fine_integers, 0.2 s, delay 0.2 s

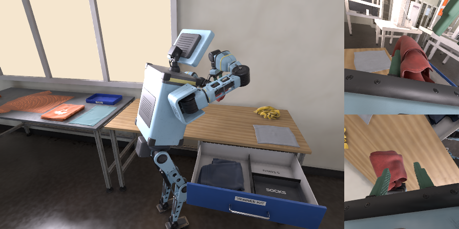R 420 2 587, 22 -3 -98, -91 -36 -20, 51. L 491 37 524, 35 -93 -5, -93 -36 1, 6. Base. Camera -472 -1144 1031, 36 82 -44, 91 -42 -3
42029,188,58718,-24944,17072,-3011,5129,49057,3706,52377,15197,-10383,14333,636,0,0,0

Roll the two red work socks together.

42390,-2351,61741,-24941,17065,-3017,5997,49051,3702,52405,15192,-10387,14339,560,2,4,5
